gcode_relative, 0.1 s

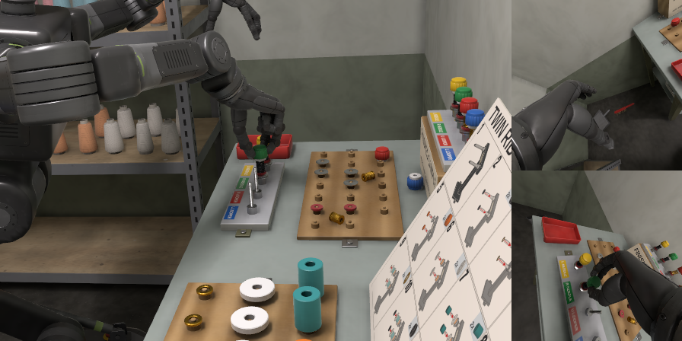R 468 -201 83, 3 2 -100, 84 55 4, 19, tips 16 30 124, 25 64 125, 6 65 125, -10 42 56, -22 42 51. L 468 252 196, 0 0 -100, -100 0 0, 96, tips 15 12 123, 21 -106 124, 4 -106 125, -13 -107 122, -28 -104 102. Base. Camera 362 -1309 508, 8 92 -39, 99 -12 -7

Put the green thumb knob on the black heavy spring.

T1 G91 G1 X0.3 Y0.8 Z0.9 A0.3 B0.0 C-9.5 S4.9
